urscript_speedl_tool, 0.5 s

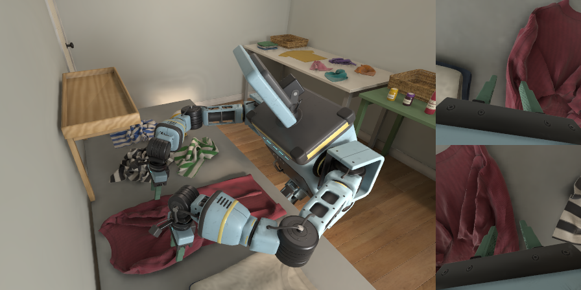R -252 745 764, -18 98 -9, -43 0 90, 47. L -131 741 499, -18 98 -8, -41 0 91, 47. Base. Camera 1611, 0 56 83, 100 0 0

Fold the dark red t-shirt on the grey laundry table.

speedl(in_tool([0.001, 0.006, 0.030, 0.00, 0.00, 0.00]), a=5) # right
rq_move(146) # right
speedl(in_tool([-0.001, -0.001, 0.030, 0.00, 0.00, -0.01]), a=5) # left
rq_move(145) # left
set_base([0.000, 0.000, 0.000])
